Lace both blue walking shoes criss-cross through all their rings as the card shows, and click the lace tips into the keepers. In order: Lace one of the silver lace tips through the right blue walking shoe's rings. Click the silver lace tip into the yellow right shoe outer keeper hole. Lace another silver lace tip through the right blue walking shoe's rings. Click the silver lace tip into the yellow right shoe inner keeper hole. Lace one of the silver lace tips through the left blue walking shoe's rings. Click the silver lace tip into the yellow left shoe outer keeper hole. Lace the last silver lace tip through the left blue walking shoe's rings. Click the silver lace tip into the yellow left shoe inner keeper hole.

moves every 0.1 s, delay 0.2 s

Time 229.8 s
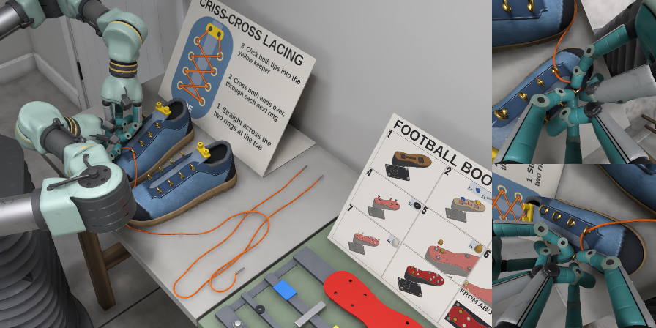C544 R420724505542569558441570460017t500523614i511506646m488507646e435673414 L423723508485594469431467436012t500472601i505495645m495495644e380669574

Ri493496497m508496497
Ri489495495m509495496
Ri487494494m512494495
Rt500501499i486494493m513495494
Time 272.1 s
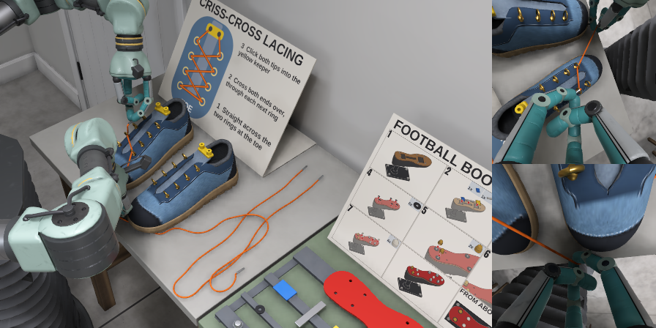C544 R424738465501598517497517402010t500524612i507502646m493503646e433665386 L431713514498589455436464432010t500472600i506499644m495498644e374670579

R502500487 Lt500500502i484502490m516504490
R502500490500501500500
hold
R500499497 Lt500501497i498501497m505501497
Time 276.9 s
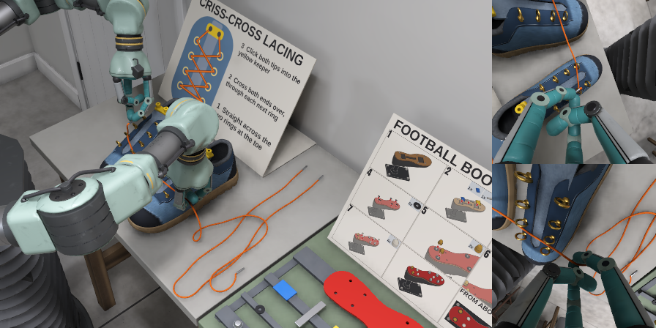C544 R464724459488599513563517424010t500524610i507503646m493503646e433660392 L431713514498589455436464432010t500472602i507499643m497499644e374670579

hold
Rt500500498
hold
hold
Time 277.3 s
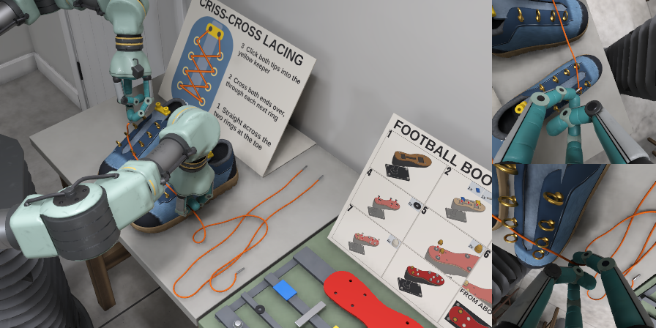C544 R465728459489599513563517424010t500524613i507503646m493503646e433662392 L431713514498589455437464432010t500472602i507499643m497499644e374670579

hold
hold
Rt500500501i505504501m495503501
hold
Rt500500502m496503500
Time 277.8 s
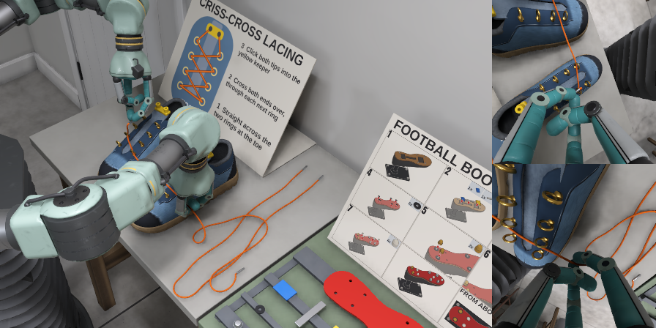C544 R465728458489599513563517424010t500524611i507503646m493503646e433662392 L431713514498589455437464432010t500472602i507499643m497499644e374670579

Rt500500502
Rt500500501m499501500
Rt500500498
hold
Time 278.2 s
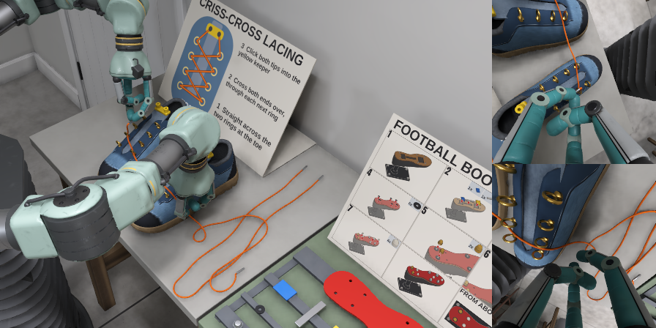C544 R465728458489599513563517424018t500524613i512506647m489507646e433662392 L431713514498589455437464432010t500472602i507499643m497499644e374670579

hold
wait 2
R499496500t500500501
R499493500
R499487500t500500502
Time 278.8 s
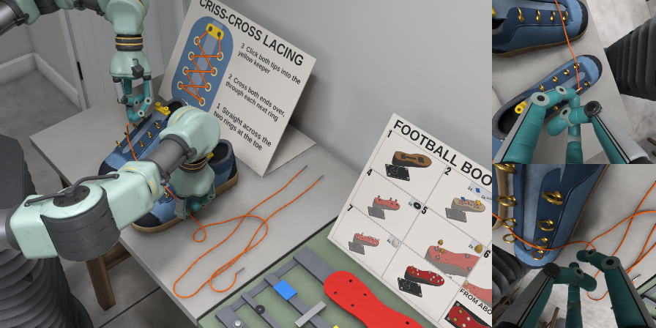C544 R465728458489599513563517424018t500524611i512507647m488507647e433662392 L431713514498589455437464432010t500472602i507499643m497499644e374670579

R498482499501500499500t500500502
R494477500501503499500t500500503
R488475501502506499500t500500502
R481475504503512498500
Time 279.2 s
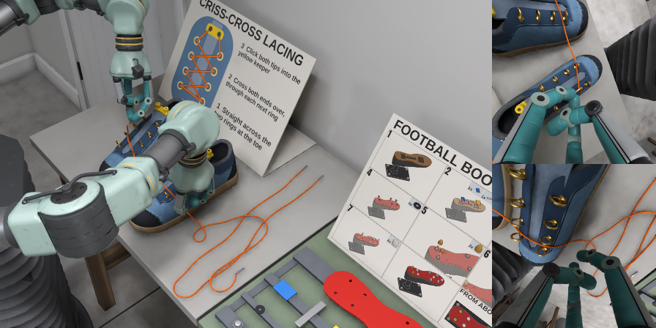C544 R465725459489599513563517424018t500524613i512507647m488507647e433660392 L431713514498589455437464432010t500472602i507499643m497499644e374670579

R476477507504516498500
R474480510505520498500
R473483513506521498500
R474485516506522498500
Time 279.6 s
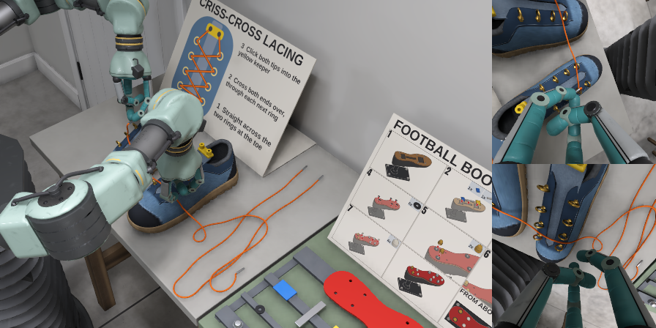C544 R459717461493598518552519417018t500524615i512507647m488507647e431656388 L431713514498589455436464432010t500472602i507499643m497499644e374670579

R473487518507522499500e497494496
R473488520507522500500
R473489523508522500500
R473489525508522500500
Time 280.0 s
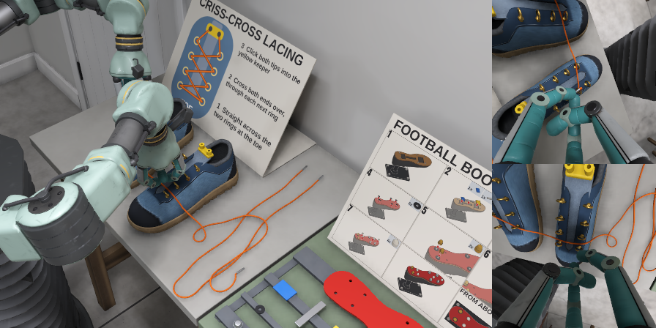C544 R452713465500597524534523409018t500524615i512507647m488507647e430654384 L431713514498589455437464432010t500472602i507499643m497499644e374670579

R473491526508522500500
R473492527509522501500
R474493528509521501500
R475494529510521502500
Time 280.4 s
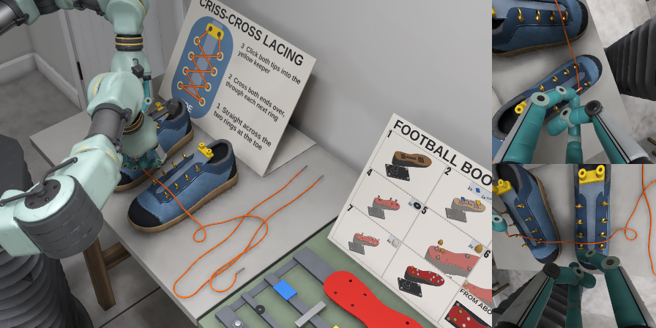C544 R442709475508594532507532406018t500524615i512507647m488507647e429652385 L431713514498589455437464432010t500472602i507499643m497499644e374670579

R477494530510521502500
R478496530511521503500
R479496530511521503500
R481498529512520503500
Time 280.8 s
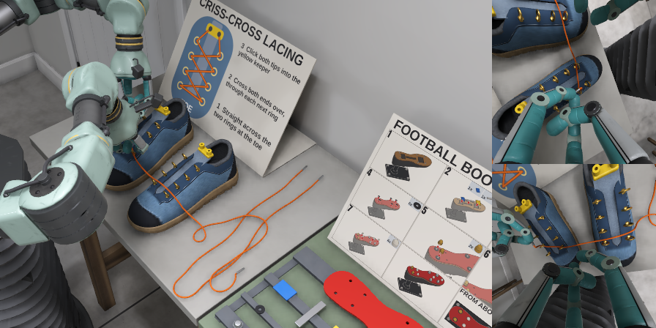C544 R436708484515591539487541410018t500524615i512507647m488507647e430651391 L431713514498589455437464432010t500472602i507499643m497499644e374670579

R483498528512520503500
R486499527511518503500
R489500525510516503500
R492501523507512503500
